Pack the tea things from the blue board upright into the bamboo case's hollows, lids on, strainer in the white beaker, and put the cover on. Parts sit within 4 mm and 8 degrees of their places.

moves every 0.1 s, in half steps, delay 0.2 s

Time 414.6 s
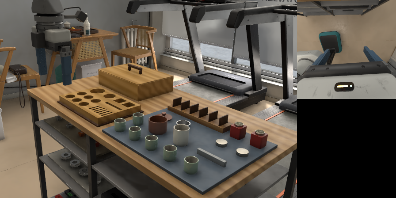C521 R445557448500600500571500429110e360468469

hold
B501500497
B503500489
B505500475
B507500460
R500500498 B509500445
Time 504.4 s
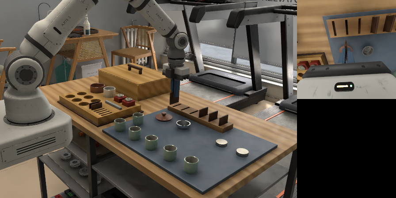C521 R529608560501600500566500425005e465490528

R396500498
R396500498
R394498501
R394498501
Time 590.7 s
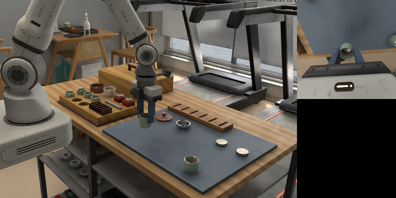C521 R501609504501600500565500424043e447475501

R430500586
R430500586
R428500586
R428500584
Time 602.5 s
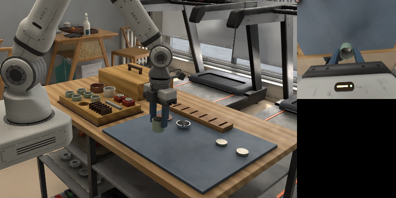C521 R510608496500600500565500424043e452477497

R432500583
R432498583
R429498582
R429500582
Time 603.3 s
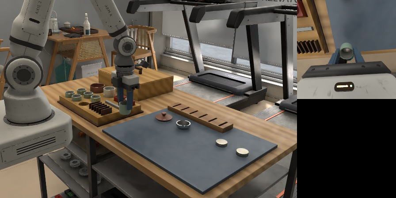C521 R480608531500600500565500424043e434471511

R427498580
R425500580
R425500580
R425502578
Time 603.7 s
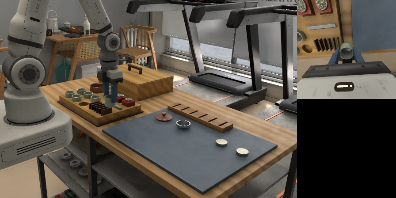C521 R466608546500600500565500424043e427470517

R425506578
R427512578
R428520576
R435530568
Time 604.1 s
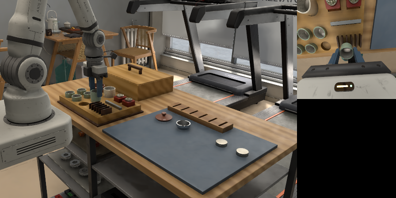C521 R449609563500600500565500424043e422471525

R454538549
R475538529
R490526514
R497512505
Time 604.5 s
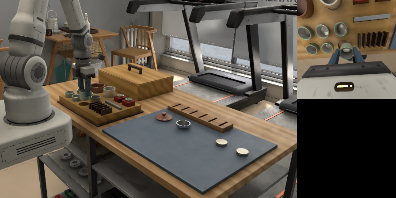C521 R437616575500600500565500424043e421475537

hold
hold
hold
R500502500
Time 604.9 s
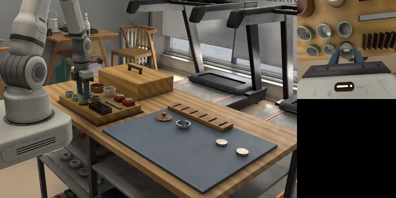C521 R436618576500600501565501424043e422476539

R500508500
R500514500
R500520500
R500522500
R500520500
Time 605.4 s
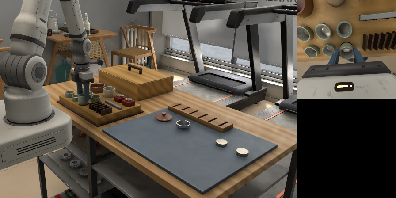C521 R436620576500600501565501424043e423477542

R500514500
R500510500
hold
hold
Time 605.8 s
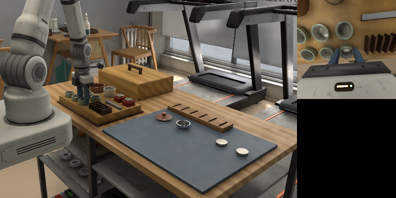C521 R436624576500600501565501424043e424479545

hold
R500500500500500500510
R500500500500500500507
hold
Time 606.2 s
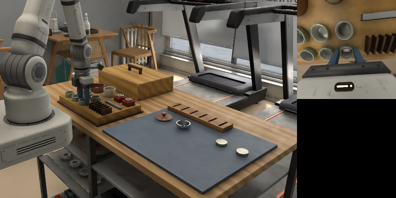C521 R436625576500600501565501424043e424479545

hold
hold
hold
R500482500
R500466500
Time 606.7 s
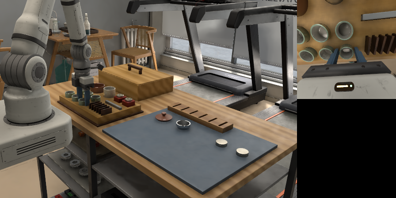C521 R436625576500600501565501424050e424479545

R502456498
R508454499
R527466493
R552482487500500500486
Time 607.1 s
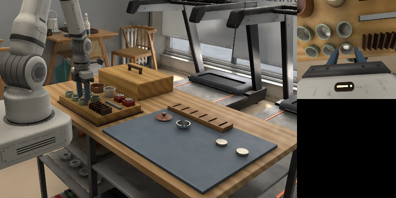C521 R438615576500600501565501424050e421475537

R578494480
R595496475
R601498472
R603500472
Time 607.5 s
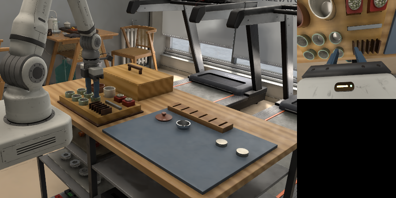C521 R455613571499600501566501424050e428474533

R603500474
R605500473
R605500471
R603500472
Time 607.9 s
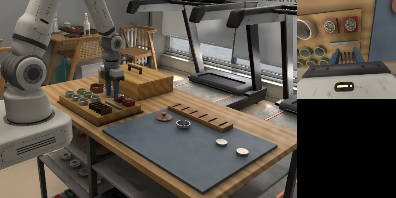C521 R475613566499600501565501424036e439477530

R603502474
R605502473
R605504473
R603506474
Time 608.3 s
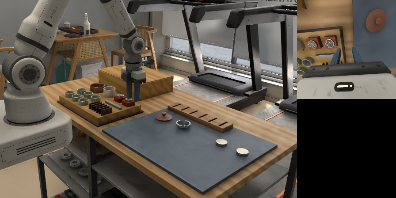C521 R497614560499600501566501424036e451481528

R599512474
R591520476
R568526482
R541530489
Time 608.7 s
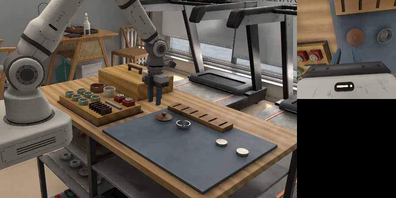C521 R521617554499600501565501424036e463489526

R517520495
R506508497
R500500500
hold
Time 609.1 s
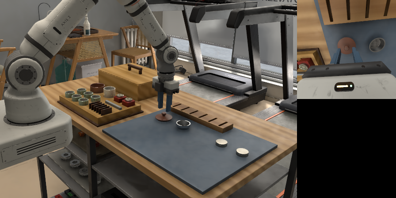C521 R525621553500600501566501424036e468493527

hold
hold
R500508500
R500516500498500500492
R500524500
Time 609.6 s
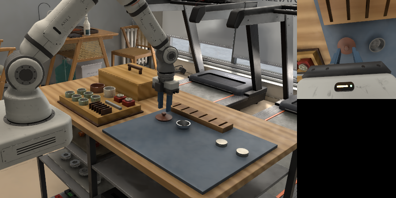C521 R524621553500600501565501424036e469493527

R500528500
R500522500
R500512500
hold
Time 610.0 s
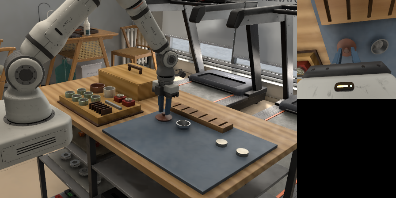C521 R525626553500600500565500424028e471496528

R500502500
hold
hold
R500498500500500500487
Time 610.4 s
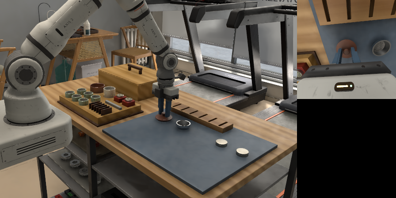C521 R525627553500600500565500424028e472497529

hold
hold
hold
hold
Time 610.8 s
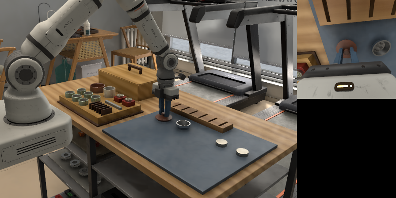C521 R525627553500600500565500424019e472496529

hold
R500500500502500500495
hold
R500500500500500500500
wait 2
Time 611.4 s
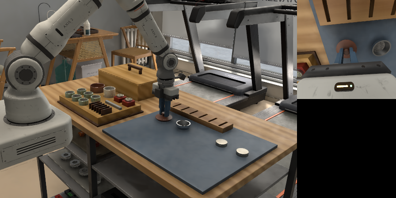C521 R525627553500600500565500424019e472496528

R498480500
R494458503
R482438513
R468428526
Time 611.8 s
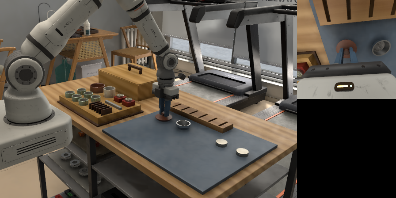C521 R524623553500600500565500424019e469494528

R449432544
R431448559
R422466567
R419480569
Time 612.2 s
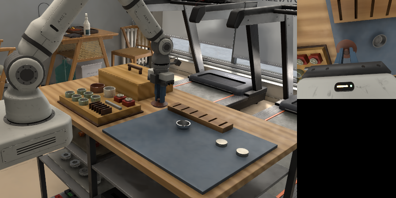C521 R516610560500600500565500424019e457485529

R417490570
R415496570
R415498572
R415500572
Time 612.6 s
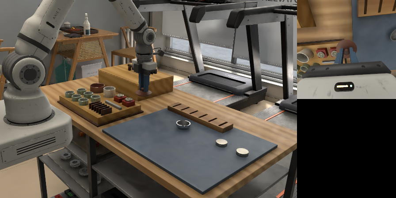C521 R498607575500600500565500424019e447482534

R417500572
R417498570
R417498572
R417500572
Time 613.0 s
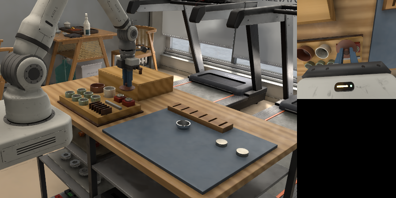C521 R477606593500600500565500424019e438481541

R417504572
R417506570
R417508570
R422512565
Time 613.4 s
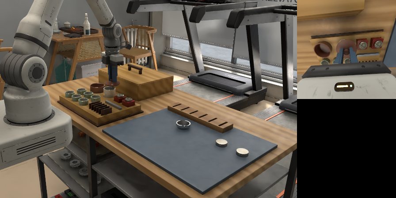C521 R462607606500600500565500424019e430483549

R442518549
R463522533
R482516515
R493508505
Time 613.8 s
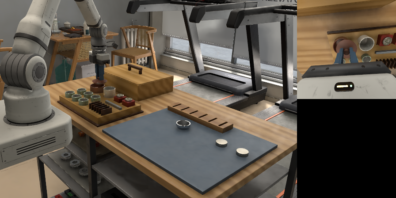C521 R447610619500600500566500424019e425487557

hold
hold
R502498500
hold
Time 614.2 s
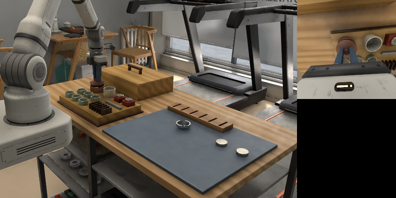C521 R445612620500600500565500424019e425488558

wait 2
R500502500
R500506500
R500510500
R500512500
R500512500
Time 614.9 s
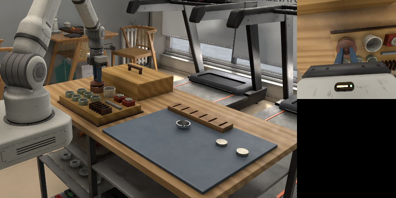C521 R446613620500600500565500424019e425488558

R500508500
R500504500
hold
hold
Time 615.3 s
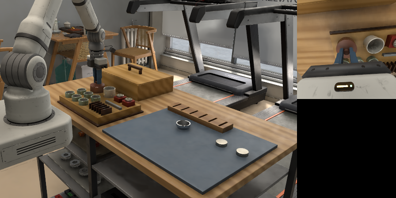C521 R446615620500600500565500424019e426489559

hold
R500500500500500500510
hold
hold
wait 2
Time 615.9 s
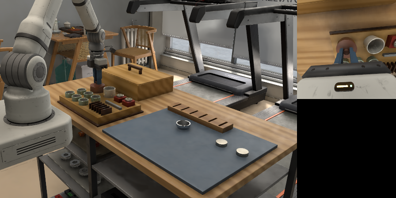C521 R446615620500600500565500424029e426489560

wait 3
R500482498
R502466498
R509462492
R518470485
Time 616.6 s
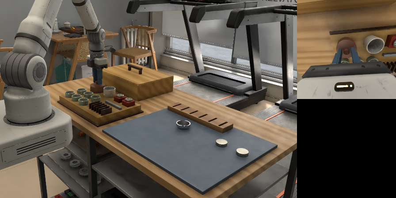C521 R446612620500600500565500424029e425488558

R538482465
R557492445500500500528
R571498430
R576498426
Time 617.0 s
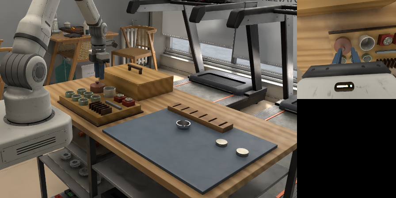C521 R452608615500600500565501424029e428484551

R578500425
R580500425
R580500425
R580498425
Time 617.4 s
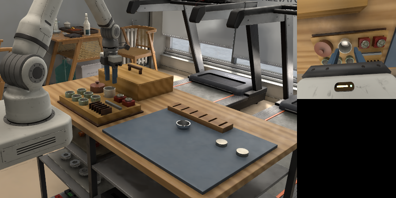C521 R468607599499600501565501424056e436481543

R578498425
R578500425
R580500425
R580500425
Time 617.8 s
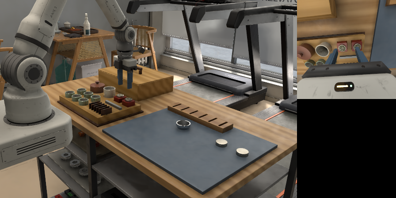C521 R488607580499600501565501424057e443481535

R578500425
R578500425
R578500425
R580500425
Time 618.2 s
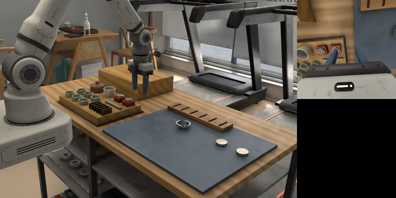C521 R503607566499600501566501424057e452482528

R580500425
R580498425
R578500425
R578500425
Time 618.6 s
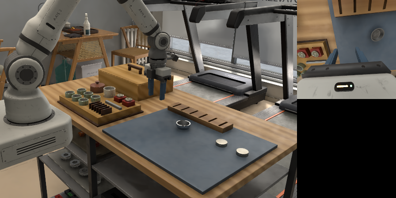C521 R522607547499600501566501424057e460485521

R578500425
R580498425
R580500425
R578502425
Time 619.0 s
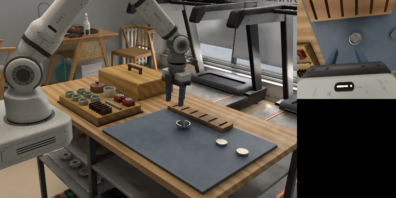C521 R539607531499600501566501425057e470490514

R578504425
R578508427
R578516427
R575526430
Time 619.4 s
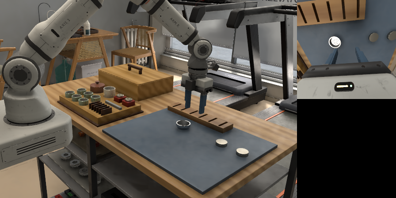C521 R556608515499600500566501425057e480498506

R566544437
R554560448
R535562467
R516552485
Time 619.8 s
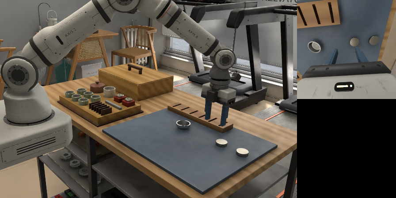C521 R570615502499600500566501424057e491512500

R504528497
R500510500
hold
R500500500
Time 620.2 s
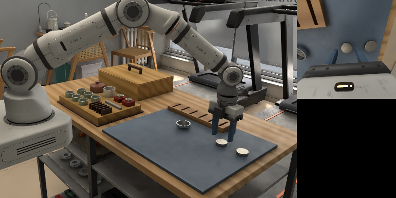C521 R573624499500600500566500424057e494518499

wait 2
R500506500
R500514500502500498492
R500522500
R498524498500500500500
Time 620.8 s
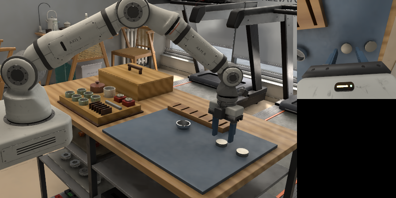C521 R573625499500600500566500424057e494518499

R500520498
R500512500
hold
hold
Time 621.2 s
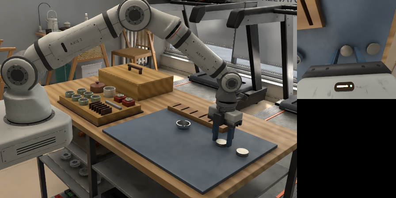C521 R573630499500600501566500424049e495520499

hold
R500498500500500500481
hold
hold
R500500500
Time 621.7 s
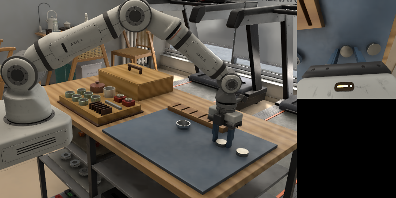C521 R573630499501600501566500424045e495520499

hold
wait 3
R500482500
R496462503
R486438511
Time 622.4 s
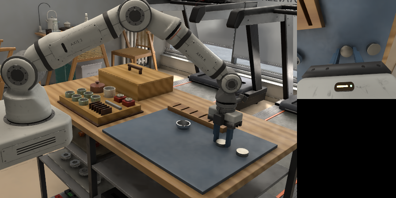C521 R573630499500600500566500424040e495520499

R474428523
R456432540
R441446555
R430462565
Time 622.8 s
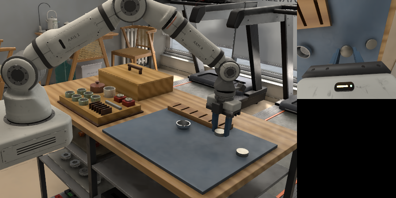C521 R569617502501600501565500424040e488508501

R425474568
R421486571
R421492571
R423498571
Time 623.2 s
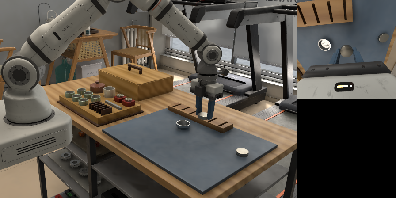C521 R554609516501600500565500424040e477496508

R423500571
R423500571
R423498571
R421498571
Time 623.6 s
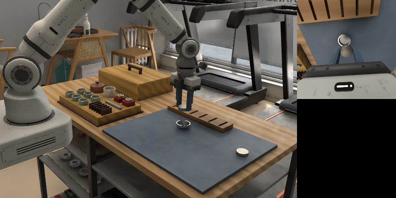C521 R535609534501600500565500424040e468489515

R421500571500500502500
R423500571
R423500571
R423498571
